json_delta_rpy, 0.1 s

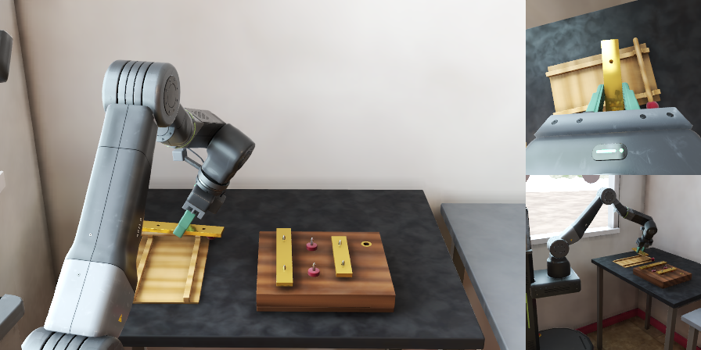R 670 59 885, -4 52 -86, 100 7 0, 31. Camera -633 -439 1644, 88 21 -42, 23 -97 -1

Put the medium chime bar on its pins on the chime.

{"arm": {"position": {"x": -0.7, "y": -18.1, "z": 6.3}, "rotation": {"roll": 0.0, "pitch": -0.1, "yaw": -6.1}, "grip": 0.20}}
